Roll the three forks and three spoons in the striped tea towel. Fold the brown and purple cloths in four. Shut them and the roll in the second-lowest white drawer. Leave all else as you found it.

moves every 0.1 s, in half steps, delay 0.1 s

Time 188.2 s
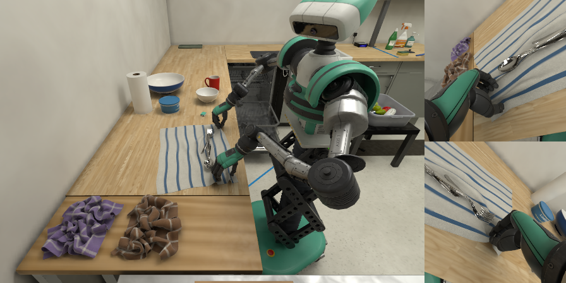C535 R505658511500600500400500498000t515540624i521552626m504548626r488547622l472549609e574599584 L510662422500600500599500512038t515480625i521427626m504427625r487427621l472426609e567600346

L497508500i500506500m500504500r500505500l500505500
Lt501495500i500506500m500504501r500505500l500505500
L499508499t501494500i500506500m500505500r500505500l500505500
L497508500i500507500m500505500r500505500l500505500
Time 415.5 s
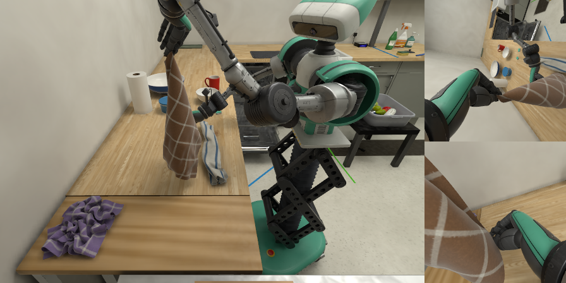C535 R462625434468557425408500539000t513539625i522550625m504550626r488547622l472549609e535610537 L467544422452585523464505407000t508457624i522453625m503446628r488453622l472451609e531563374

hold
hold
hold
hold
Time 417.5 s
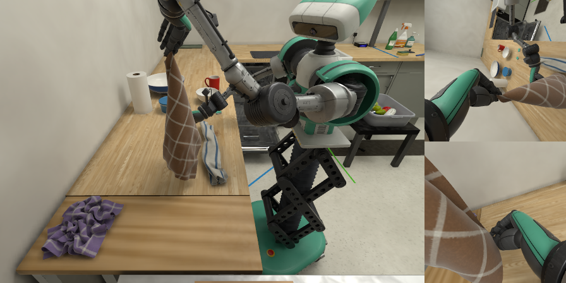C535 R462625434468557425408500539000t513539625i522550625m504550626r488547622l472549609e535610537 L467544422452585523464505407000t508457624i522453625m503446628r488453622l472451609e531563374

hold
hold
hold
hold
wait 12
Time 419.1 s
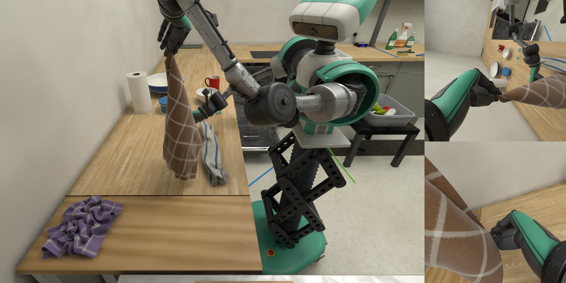C535 R462625434468557425408500539000t513539625i522550625m504550626r488547622l472549609e535610537 L467544422452585523464505407000t508457624i522453625m503446628r488453622l472451609e531563374

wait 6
R500496511501498501500 L501500499500496500500
R500492524504496501500 L500502497501490499500
R499484540506494503500 L501504496504482496500
R499480548509492502500 L500506494505478494500
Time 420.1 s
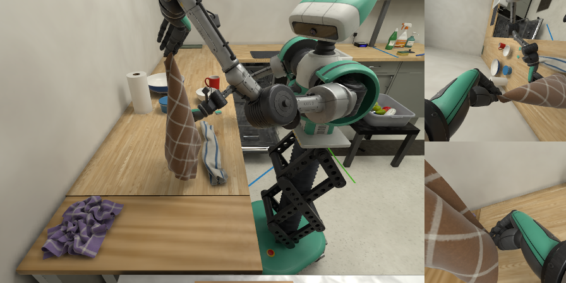C535 R462624437469559425407499538000t513539625i522550625m504550627r488547621l472549609e536609539 L467544421452585521469506405000t508457624i522453625m503446628r488453622l472451609e531564373

R497478554510492504500e505470551 L501508493505476494500
R498476552510492504500 L498508493505476494500
R499474551510490504500 L500508492505476494500
R499472551511490502500 L500508492505478494500
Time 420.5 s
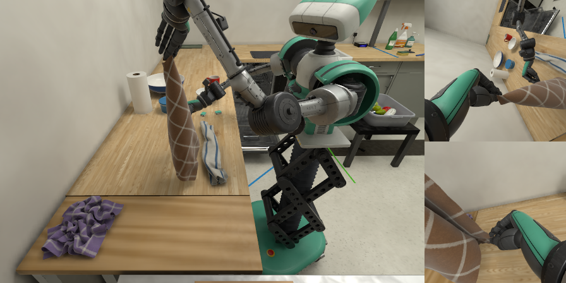C535 R462619448471563428405493532000t513540625i522549625m504550627r488547621l472549609e537604549 L466546420452586516486511402000t508457624i522453625m503446628r488453622l472451609e533567369

R498470550511492502500 L498510490505476494500
R499470548514494502500 L498510493507474493500
R499468548516494504500 L500510492507474493500
R501466550516494504500e509460535 L498508490508474494500
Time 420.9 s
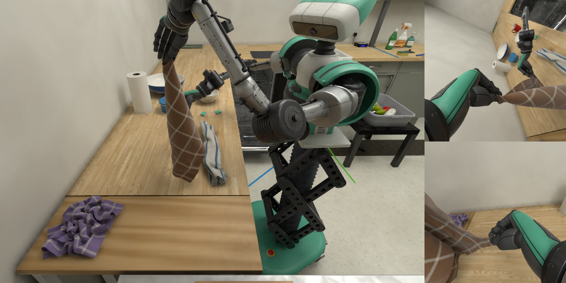C535 R462613459474569433404489526000t513540625i522549625m504550627r488547621l472549609e539598557 L466548418454588511505515401000t508457624i522453625m503446628r488453622l472451609e535570366

R501464550519496503500 L498510490510474493500
R501464550519496503500 L497512492510472493500
R501462547519494503500 L497510489508472491500
R500460544519494503500 L497512489508474491500
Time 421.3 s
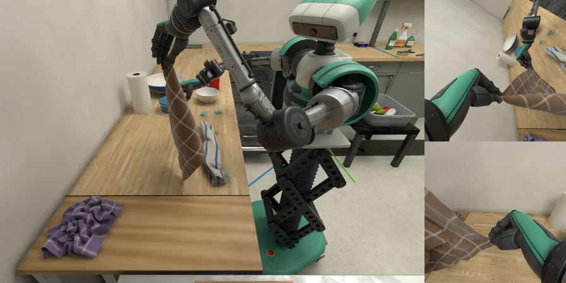C535 R462606469474576441404483521000t513540625i522549625m504550627r488547621l472549609e541591564 L465551416457590508525521405000t508456624i522453625m503446628r488453622l472451609e538573362

R502458542519494503500 L498512490510474493500e518506481
R502456540517496505500 L498512490508472494500
R501454534517496505500 L498512490507472493500
R500458530519496503500 L497514492508474491500
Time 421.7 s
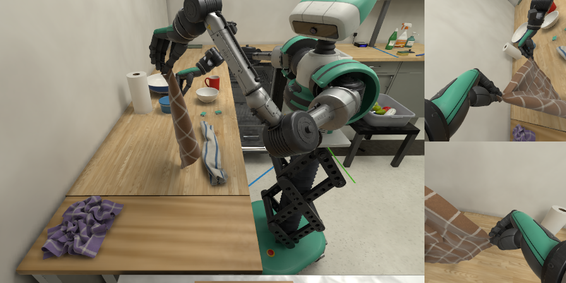C535 R462598478473582450404478515000t513540625i522549625m504550627r488547621l472549609e544584569 L465554413461592506544524414000t508456624i522453625m503446628r488453622l472451609e541574359

R498454526517496505500 L495510490511474494500
R499452521516498506500 L495512490513472498500
R502450518517500508500 L498512490513472501500
R504448517519502509500 L500512489513474501500
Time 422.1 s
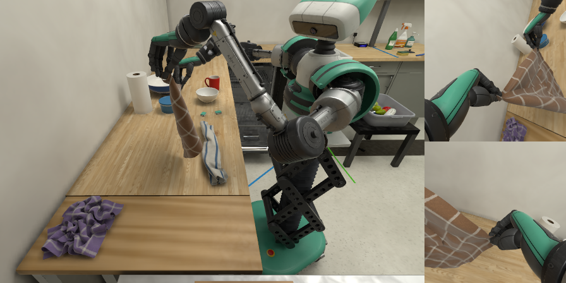C535 R462588484471587460404472510000t513540625i522549625m504550627r488547621l472549609e544579570 L464556411463593506561529426000t508456624i522453625m503446628r488453622l472451609e544576356

R504446517519502509500 L500510489516474501500
R502444515517500508500 L498512490516472501500
R501444514517500508500e497466497 L497514492514472499500
R500442511517500508500 L497514492514474499500e521508484
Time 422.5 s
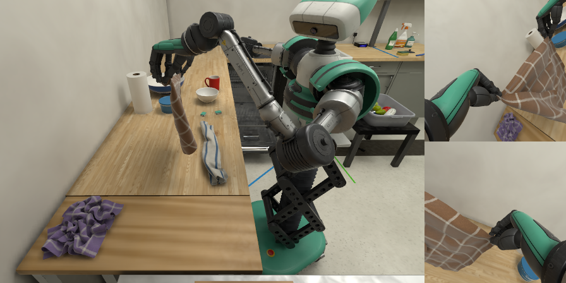C535 R463577487465589472406466507000t513540625i522549625m504550627r488547621l472549609e543573569 L464559409461592508574536443000t508456624i522453625m503446628r488453622l472451609e548579352

R502440510519500509500 L497514492514474499500
R503436506517500511500 L498510490513474501500
R503450503514502508500 L500510492510478501500
R501462501510502504500 L500506494507484501500
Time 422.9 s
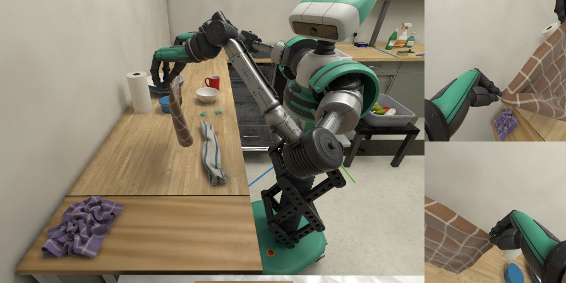C535 R463565489459590483409459502000t513540625i522549625m504550627r488547621l472549609e542566567 L463562408459591510583541462000t508456624i522453625m503446628r488453622l472451609e552581350

R500480500506500503500 L498504496
L499502499501496499500
R500500503
hold
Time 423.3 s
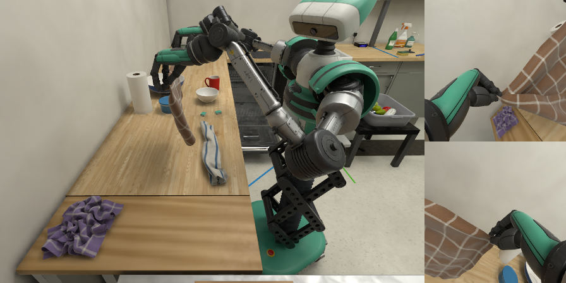C535 R463561489458590487410457501000t513540625i522549625m504551627r488547621l472549609e541563566 L463563407459591510585542468000t508456624i522453625m503446628r488453622l472451609e553581349

L501498499
hold
hold
hold
